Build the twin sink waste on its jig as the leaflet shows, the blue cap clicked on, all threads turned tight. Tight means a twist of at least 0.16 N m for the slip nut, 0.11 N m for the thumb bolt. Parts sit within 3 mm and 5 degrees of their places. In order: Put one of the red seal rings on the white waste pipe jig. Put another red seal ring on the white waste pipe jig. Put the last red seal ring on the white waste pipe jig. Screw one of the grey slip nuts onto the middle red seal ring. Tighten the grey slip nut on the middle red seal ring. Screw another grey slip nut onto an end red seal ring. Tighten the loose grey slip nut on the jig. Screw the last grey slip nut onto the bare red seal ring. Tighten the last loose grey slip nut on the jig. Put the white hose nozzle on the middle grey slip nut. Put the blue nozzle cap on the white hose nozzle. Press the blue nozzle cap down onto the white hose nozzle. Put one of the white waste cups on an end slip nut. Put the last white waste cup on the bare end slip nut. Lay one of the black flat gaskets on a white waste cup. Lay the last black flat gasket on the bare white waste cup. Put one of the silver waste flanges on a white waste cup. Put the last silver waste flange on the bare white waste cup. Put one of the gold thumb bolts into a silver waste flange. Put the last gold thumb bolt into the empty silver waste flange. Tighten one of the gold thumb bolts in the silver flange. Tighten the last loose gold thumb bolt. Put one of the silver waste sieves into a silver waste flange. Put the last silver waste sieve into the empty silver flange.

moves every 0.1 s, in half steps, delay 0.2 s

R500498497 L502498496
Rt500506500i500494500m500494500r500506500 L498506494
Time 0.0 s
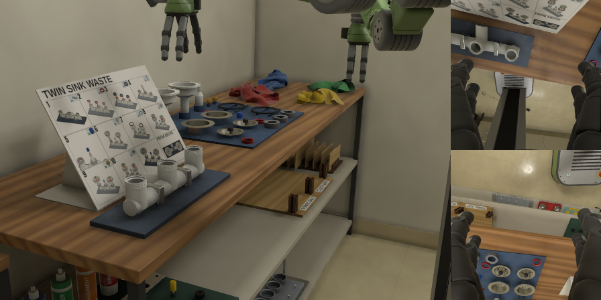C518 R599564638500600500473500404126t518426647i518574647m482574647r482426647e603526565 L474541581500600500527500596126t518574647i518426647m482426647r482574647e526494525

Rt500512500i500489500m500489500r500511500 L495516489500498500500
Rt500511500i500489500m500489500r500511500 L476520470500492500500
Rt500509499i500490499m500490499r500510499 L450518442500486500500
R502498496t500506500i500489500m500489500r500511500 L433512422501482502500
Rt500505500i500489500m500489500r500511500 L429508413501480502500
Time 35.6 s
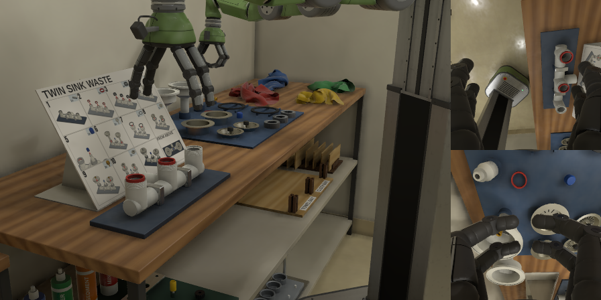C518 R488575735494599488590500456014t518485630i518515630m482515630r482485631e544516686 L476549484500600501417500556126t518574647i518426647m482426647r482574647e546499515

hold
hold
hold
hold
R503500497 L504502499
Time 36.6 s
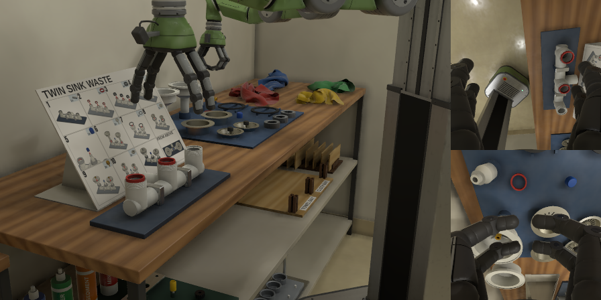C518 R488581737494599488590500456014t518485630i518515630m482515630r482485631e544521687 L477553485500600500417500556126t518574647i518426647m482426647r482574647e546505516

R501542497e498546501 L503546497e497544499
R504540499e498544501 L504542499e498542501
R504538499e498542501 L504540501e498540501
R504530499e498538501 L504530501e497536499
R502514499e498524501 L504516499e497522499
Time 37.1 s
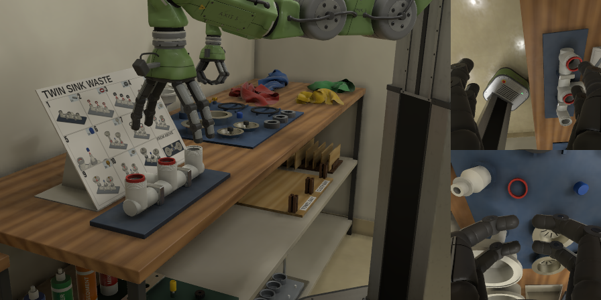C518 R488593736494599488590500456014t518485630i518515630m482515630r482485631e544532687 L476565485500600500417500556126t518574647i518426647m482426647r482574647e546515516

hold
L504498499
hold
hold
R506510498
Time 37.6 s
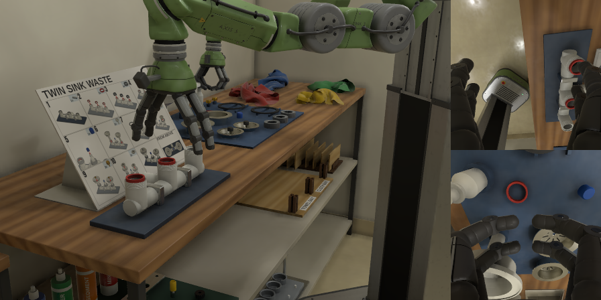C518 R488597736494599488590500456014t518485630i518515630m482515630r482485631e544537687 L476570485500600500417500556126t518574647i518426647m482426647r482574647e546520516

R508524498
R506550498
R504566499
R502558499
R502538499
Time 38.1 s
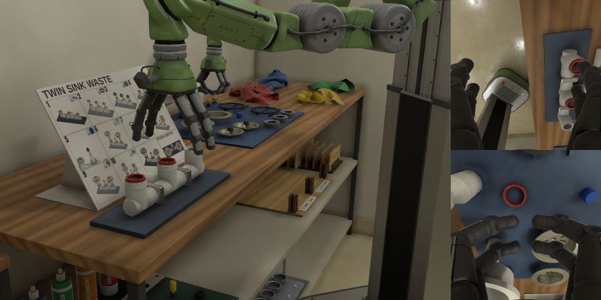C518 R489605736494599487590500456014t518485630i518515630m482515630r482485631e544541687 L476570485500600500417500556126t518574647i518426647m482426647r482574647e546520516

R502516499
R504504499
hold
hold
hold
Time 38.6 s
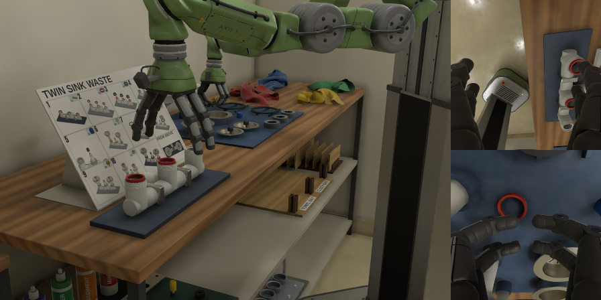C518 R489613736494599487590500456014t518485630i518515630m482515630r482485631e544543687 L476570485500600500417500556126t518574647i518426647m482426647r482574647e546520516

hold
hold
R504496499
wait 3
R501506497
R501514497
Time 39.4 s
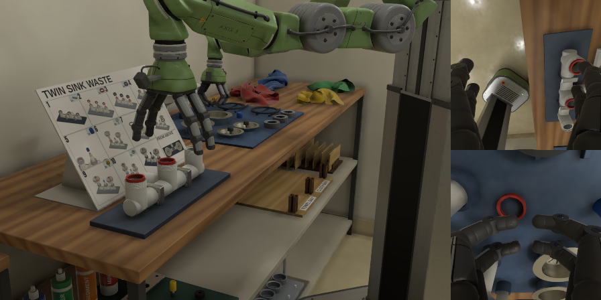C518 R489612736494599488590500456014t518485630i518515630m482515630r482485631e544543687 L476570485500600500417500556126t518574647i518426647m482426647r482574647e546520516

R501526497
R500532500t500503500i500498500m500497500r500503500
R501530497t500505500i500496500m500495500r500505500
R501518497t500505500i500495500r500505500
R504508499t500504500i500495500m500495500r500505500
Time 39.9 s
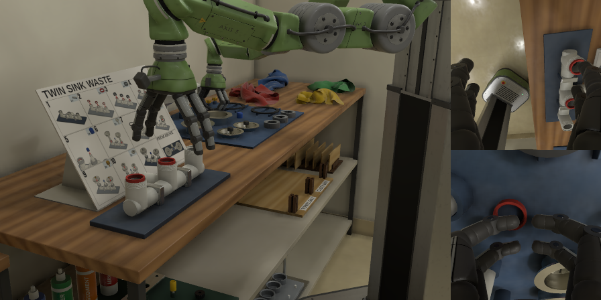C518 R489619736494599487590500456010t518488630i518513630m482513631r482487631e543544688 L476570485500600500417500556126t518574647i518426647m482426647r482574647e546520516

R504500499t500498500i500495500m500495500r500505500
Ri500495500m500495500r500505500
Ri500495500m500495500r500505500
Rt500501500i500499499m500498499r500502499
Rt500504498i500497497m500496496r500504496
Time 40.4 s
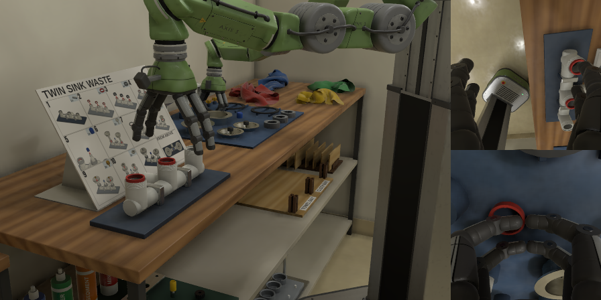C518 R489621736494599488590500456002t518488630i518506630m482507631r482493631e544544687 L476570485500600500417500556126t518574647i518426647m482426647r482574647e546520516

Rm500496496
Rt500504499i500496498m500495497r500505497
R502496499
R502482499m500496498
R502462499
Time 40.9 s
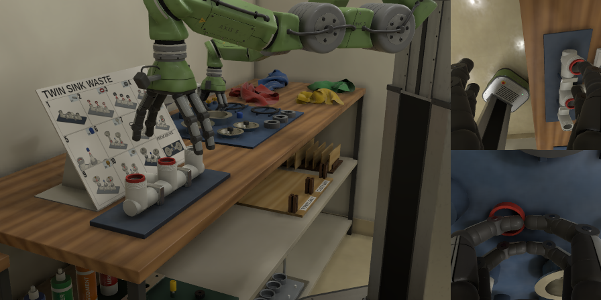C518 R489621736494599488590500456000t518491630i518506630m482506630r482494630e543544687 L476570485500600500417500556126t518574647i518426647m482426647r482574647e546520516

R504432499
R503406497
R502394493
R501392483
R500402460499502498500
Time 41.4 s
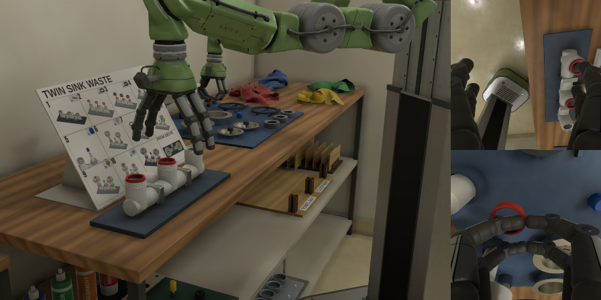C518 R489602736493599488590501456000t518491630i518506630m482506630r482494630e545540686 L476570485500600500417500556126t518574647i518426647m482426647r482574647e546520516

R498416434
R497438413498506501500
R499458399498508501500
R499480391497510499500
R496496388497510499500
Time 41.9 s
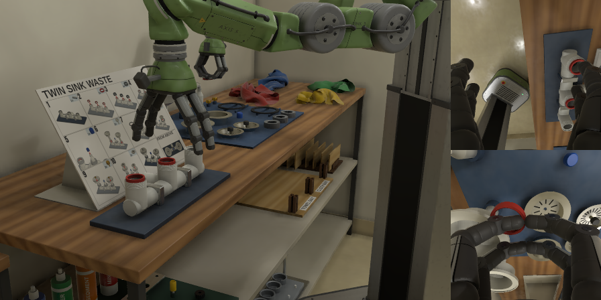C518 R488582718492599489588501452000t518491630i518506630m482506630r482494630e548538674 L476570485500600500417500556126t518574647i518426647m482426647r482574647e546520516

R496504388497510499500
R498506387497510499500e524518442 Le497500499
R498508387497510499500
R496508388497510499500
R496508390498510501500
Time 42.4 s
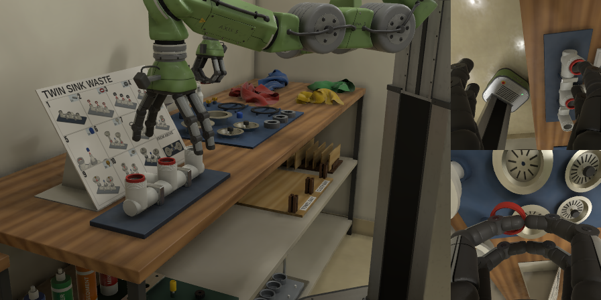C518 R486583688492599489583501444000t518491630i518506630m482506630r482494630e555544658 L476570485500600500417500556126t518574647i518426647m482426647r482574647e546520516

R498508389498510501500
R498508389497510499500
R497506392497510499500
R497506392498510501500
R497508392498510501500
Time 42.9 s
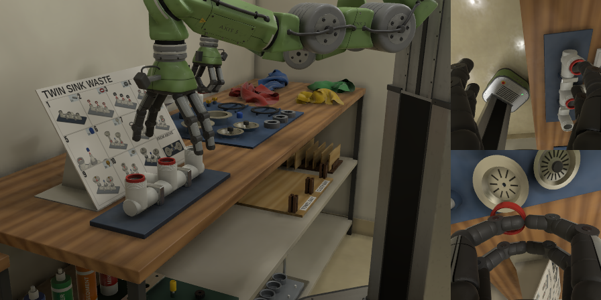C518 R484585659491599490577500436000t518491630i518506630m482506630r482494630e560550647 L476570485500600500417500556126t518574647i518426647m482426647r482574647e546520516

R497508392498510501500
R497506392498510501500
R497506392498510501500
R497506392498510501500
R495508392498510501500
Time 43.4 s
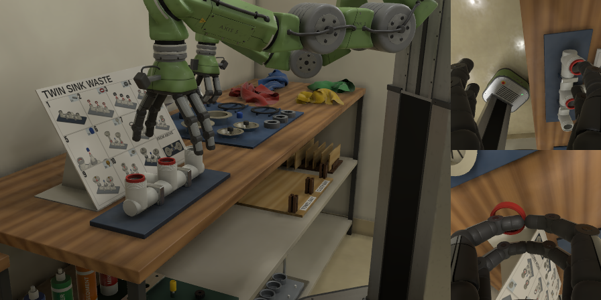C518 R483587629490599491570501429000t518491630i518506630m482506630r482494630e561555639 L476570485500600500417500556126t518574647i518426647m482426647r482574647e546520516

R495510392498510501500
R498510394498510501500
R498510394498510501500
R496512394498510501500
R495512392498510501500
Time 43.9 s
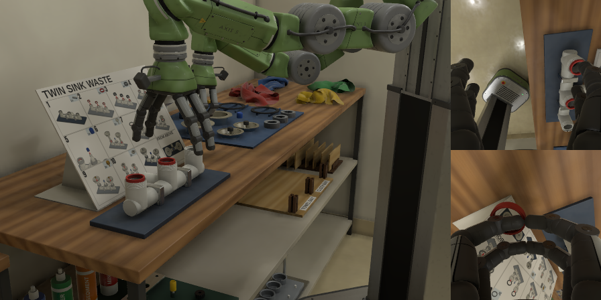C518 R481591600489599492563501422000t518491630i518506630m482506630r482494630e555558630 L476570485500600500417500556126t518574647i518426647m482426647r482574647e546521516

R495512392498510501500
R496512394498508501500
R497512398498506501500
R497512404498504501500
R498510427
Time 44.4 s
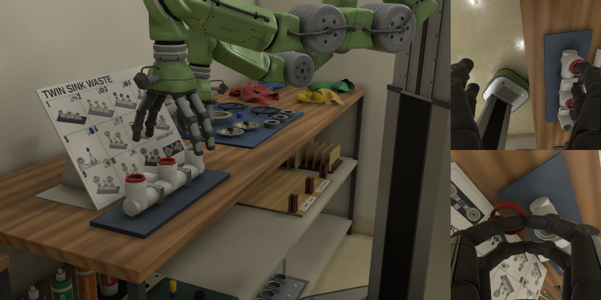C518 R480594570489599493556501417000t518491630i518506630m482506630r482494630e548556616 L476570485500600500417500556126t518574647i518426647m482426647r482574647e546521516

R498506454
R500502481
R499498498
hold
hold
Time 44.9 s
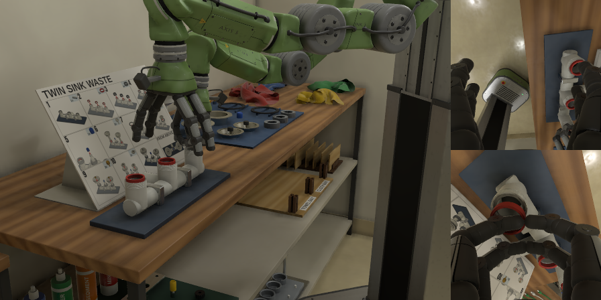C518 R479596558489599493555500417000t518491630i518506630m482506630r482494630e545554610 L476570485500600500417500556126t518574647i518426647m482426647r482574647e546521516

hold
hold
R501498504
hold
R501498504
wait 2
R505504503
R507508502
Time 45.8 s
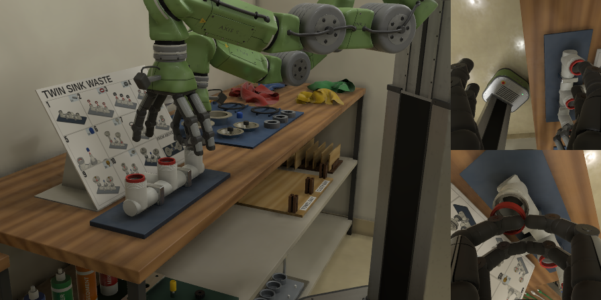C518 R479596559488599492555500417000t518491630i518506630m482506630r482494630e545554610 L476570485500600500417500556126t518574647i518426647m482426647r482574647e546521516

R507508502
R503508503
R501510504
R501508502
R503504501
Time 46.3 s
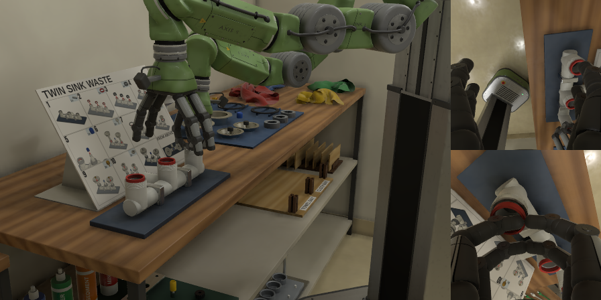C518 R480599559488599492555500417000t518491630i518506630m482506630r482494630e546556610 L476570485500600500417500556126t518574647i518426647m482426647r482574647e546521516

hold
hold
hold
R501498504
R501496504i500497499m500496499r500504499
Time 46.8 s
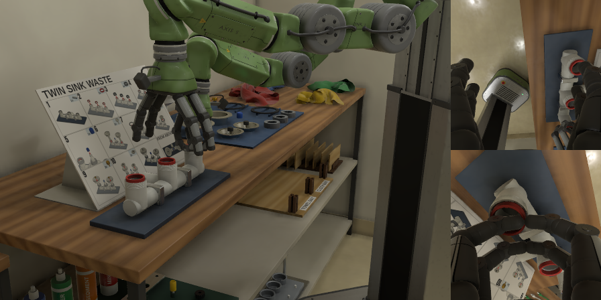C518 R480600559488599492555500417000t518491630i518506630m482506630r482494630e546556611 L476570485500600500417500556126t518574647i518426647m482426647r482574647e546521516

Rt500501500i500499500m500499500r500501500
Rt500499500i500501500m500501500r500499500
Rm500501499r500499499
Rt500498499i500502499m500502499r500498499
Rt500497500i500503500m500502500r500497500
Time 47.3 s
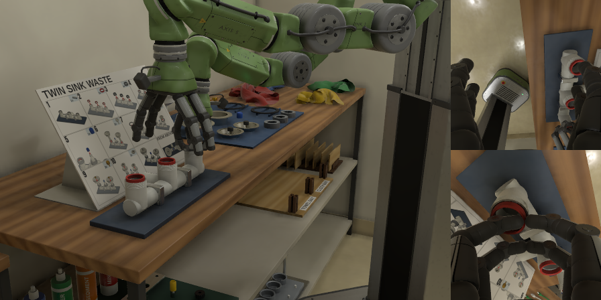C518 R480599559488599492555500417001t518490630i518507631m482507630r482493631e546556611 L476570485500600500417500556126t518574647i518426647m482426647r482574647e546521516

Rt500495500i500506500m500506500r500494500
Rt500497500r500494500
Rt500499500i500504500r500496500
Rm500502501
Rt500500501
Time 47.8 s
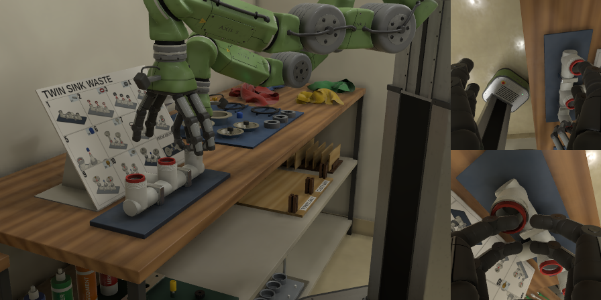C518 R480599559488599492555500417012t518485630i518513630m482513630r482487630e546556611 L476570485500600500417500556126t518574647i518426647m482426647r482574647e546521516

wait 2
R503486501
R503474501
R501468504
R503472503
R503482501
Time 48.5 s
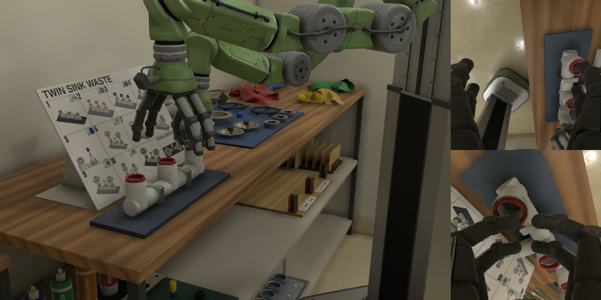C518 R480595559488599492555500417013t518485631i518514630m482514631r482486630e546555610 L476570485500600500417500556126t518574647i518426647m482426647r482574647e546521516

hold
R501498502
hold
Ri500500501m500501500r500499501
Rt500493506i500507507m500507506r500492507
Rt500476515i500525516m500525516r500475516
Rt500455517i500540517m500540517r500459517
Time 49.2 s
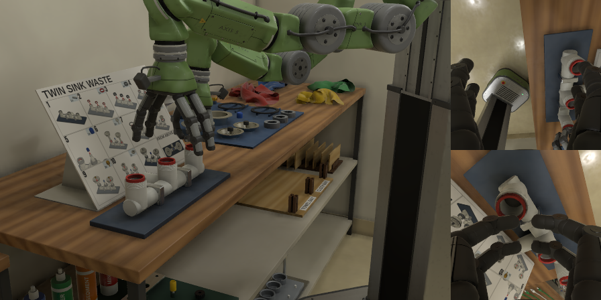C518 R480593559488599492555500417014t518485631i518515631m482515631r482486631e545554610 L476570485500600500417500556126t518574647i518426647m482426647r482574647e546521516

Rt500456509i500546509m500547509r500454509
Rt500466500i500532501
Rt500482497i500521497m500521497r500479497
Rm500510498
Rr500494499
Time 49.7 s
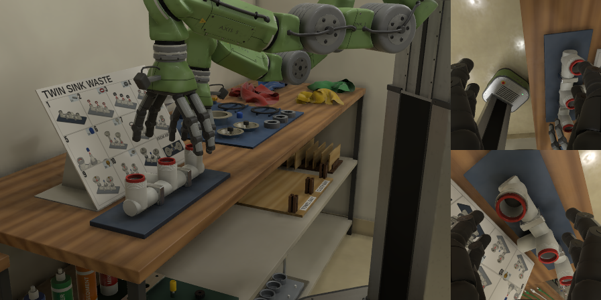C518 R480593559488599492555500417119t519431648i518566648m482567648r482434648e545554610 L476570485500600500417500556126t518574647i518426647m482426647r482574647e546521516

hold
Ri500501500
R501496504
R501486510
R501474523t500504500i500497500m500497500r500503500
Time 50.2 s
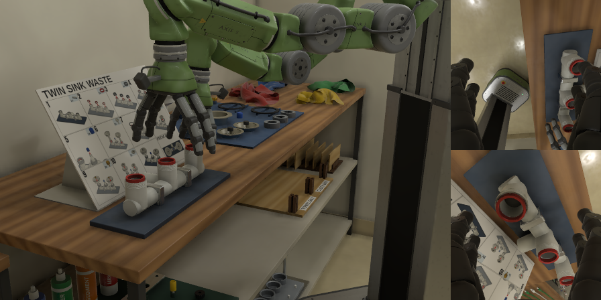C518 R480593559488599492555500417126t519426646i518574647m482574646r482426646e545554610 L476570485500600500417500556126t518574647i518426647m482426647r482574647e546521516

R499464555t500510500i500491500m500491500r500509500
R496460585500502500500t500513500i500488500m500488500r500512500
R497458602500506500500t500511500i500489500m500489500r500511500
R496456606501510497500t500507500i500489500m500489500r500511500
R496456606501510497500t500505500i500489500m500489500r500511500
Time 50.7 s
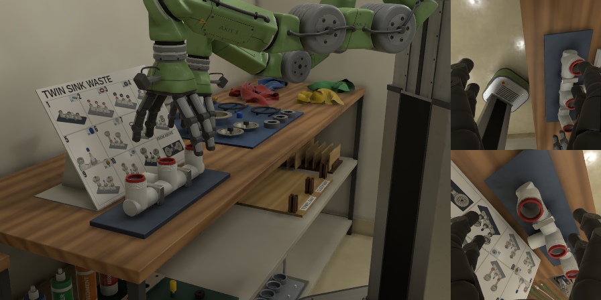C518 R479585572488599492554500416110t519438646i518563647m482563647r482436647e547553618 L476570485500600500417500556126t518574647i518426647m482426647r482574647e546521516

R498458606501512497500t500504500i500489500m500489500r500511500
R500462605503512497500t500505500i500489500m500489500r500511500
R501466607503512497500t500507500i500489500m500488500r500511500
R504474610503512497500t500508500i500489500m500488500r500511500
R507484613504514499500t500509500i500495500m500495500r500504500
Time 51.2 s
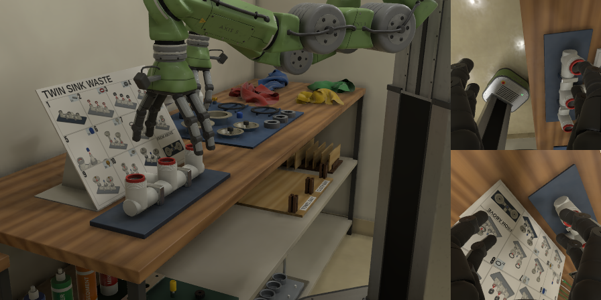C518 R479574601489599493546499411085t519446647i518547647m482547647r482453647e551547629 L476570485500600500417500556126t518574647i518426647m482426647r482574647e546520516

R509498613502514499500t500509500i500495500m500495500r500505500
R511510612501514497500t500509500r500504500
R512518611503514497500t500499500r500503500
R514522609503516497500t500503500i500491499m500491499r500509499
R516524608501516497500i500499500m500499500r500501500
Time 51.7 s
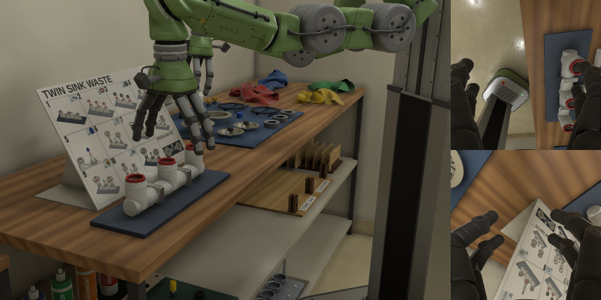C518 R480573631490599496534499406062t519460647i518538647m482537647r482462647e556546640 L476570485500600500417500556126t518574647i518426647m482426647r482574647e546520516

R519526607501516497500i500497500m500497500r500503500
R523524606503516497500t500503500i500503500m500503500r500497500
R527524605503516497500m500503500
R531524604502516499500
R535526602502518499500
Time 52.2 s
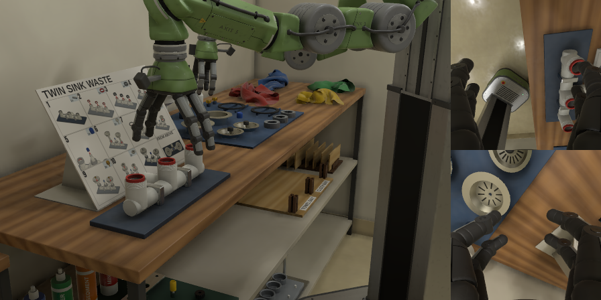C518 R485580660492600498520499402056t519463647i518535647m482534647r482465647e560550647 L476570485500600500417500556126t518574647i518426647m482426647r482574647e546520516

R539524601501518497500
R542524600503518497500
R547524596503520497500
R553524594501520497500
R558524591501520497500
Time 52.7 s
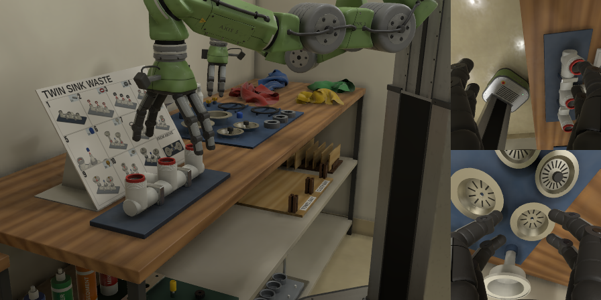C518 R496587687493600499503500400057t519463647i518536647m482536647r482463647e563553654 L476570485500600500417500556126t518574647i518426647m482426647r482574647e546520516

R563524587501520496500
R570524583501520496500
R577524576501522497500
R583524570501522497500
R588524564501522496500
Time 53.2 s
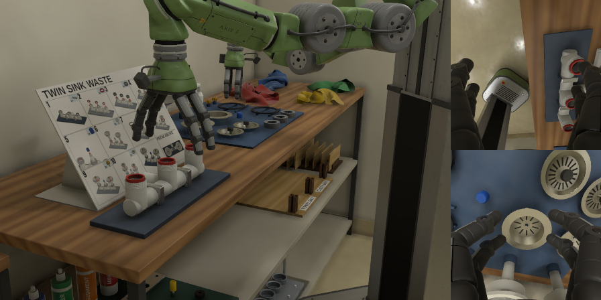C518 R510593709496600500486499401057t519463647i518536647m482537647r482463647e566555659 L476570485500600500417500556126t518574647i518426647m482426647r482574647e546520516

R592524557501522496500
R594524550501520496500
R597526542501520496500
R600524537501520497500
R602524530501514497500
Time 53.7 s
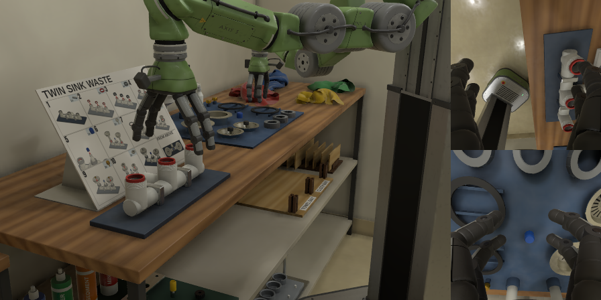C518 R537601727499600500465499406057t519463647i518536647m482537647r482463647e574559662 L476570485500600500417500556126t518574647i518426647m482426647r482574647e546520516

R598522523501508497500
R575516512
R550510505
R524504503
R508500499
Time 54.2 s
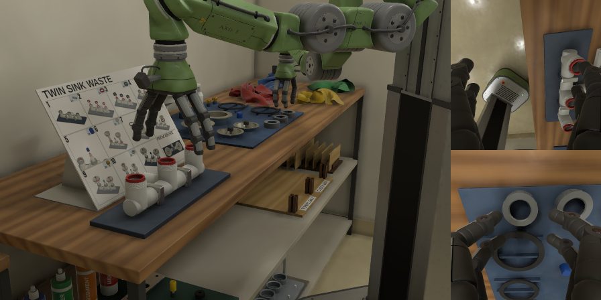C518 R560607733499600500456500410057t519463647i518536647m482537647r482463647e580561660 L477570485500600500417500556126t518574647i518426647m482426647r482574647e546520516

hold
hold
Re501456496
Re501456496
hold
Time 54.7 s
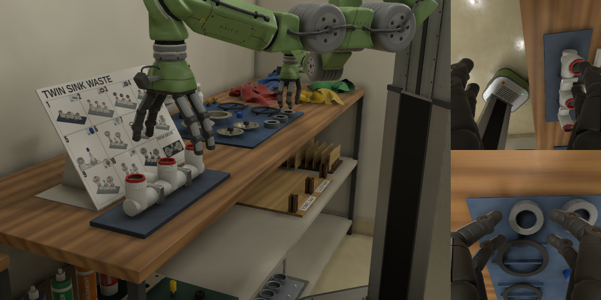C518 R562607733500600500456500410057t519463647i518536647m482537647r482463647e580561660 L476570485500600500417500556126t518574647i518426647m482426647r482574647e546520516

R503500497
Re502456493
hold
Re501456496
Re501456496
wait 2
R501506502
R499516503
R496530501
R498538501t500503500i500497500m500497500r500503500
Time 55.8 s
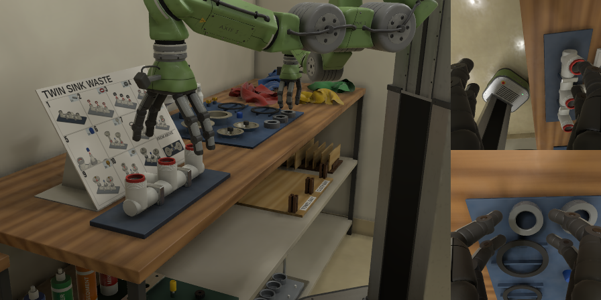C518 R562608733500600500456500410057t519463647i518536647m482537647r482463647e580562660 L476570485500600500417500556126t518574647i518426647m482426647r482574647e546520516

R501532502t500508500i500492500m500492500r500508500
R502520499t500502500i500497500m500497500r500503500
R502510499t500506499i500491499m500491499r500509499
Rt500504500i500496500m500496500r500504500
Rt500505500i500495500m500495500r500505500
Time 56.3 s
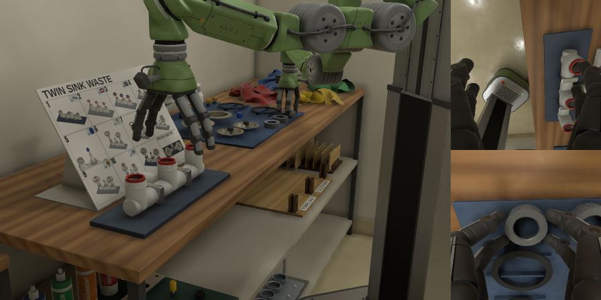C518 R562616734500600500456500410047t519469647i518532647m482532647r482468647e580564660 L476570485500600500417500556126t518574647i518426647m482426647r482574647e546520516

Rt500501500m500498500
Rt500505499i500490498m500491498r500509498
Rt500510497i500484495m500484495r500515495
Rt500511497i500483495m500483495r500517495
Rm500485496
R502496499
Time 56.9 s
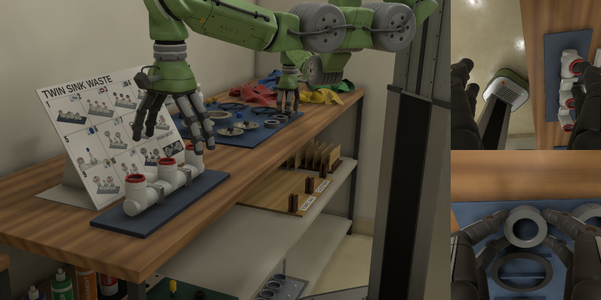C518 R561616734500600500456500410039t519472646i518527646m482526646r482473646e580564660 L476570485500600500417500556126t518574647i518426647m482426647r482574647e546520516

R499488498
R492476494
R470464484500498500500
R450456474500494500500
R435460466500482500500
R428470460498472501500
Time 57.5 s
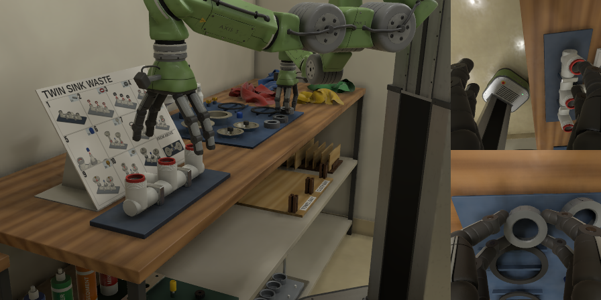C518 R557611731500600500457500410039t519472646i518527646m482526646r482473646e579562659 L477570485500600500417500556126t518574647i518426647m482426647r482574647e546520516

R428478458498468501500
R430484459498468501500
R437486459498470501500
R444488461499472503500
R459490471501478502500
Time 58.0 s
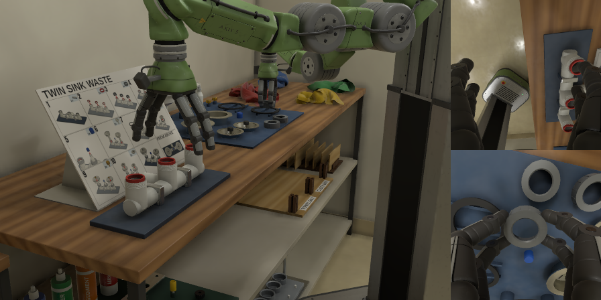C518 R537604721501600500482500402039t519472646i518527646m482526646r482473646e575560657 L476570485500600500417500556126t518574647i518426647m482426647r482574647e546520516

R475494481501486502500
R489496491
hold
R502500499498500501500
hold
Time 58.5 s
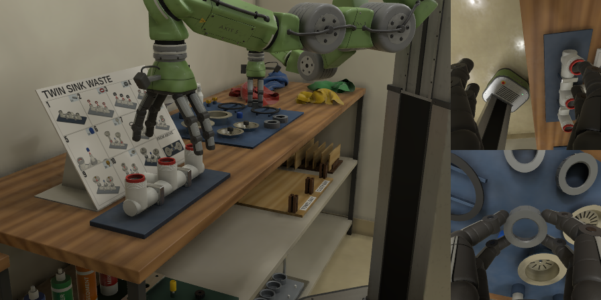C518 R529602715500600500496500400039t519472646i518527646m482526646r482473646e574559656 L476570485500600500417500556126t518574647i518426647m482426647r482574647e546520516

hold
hold
B502507500
B507518499
B512531499
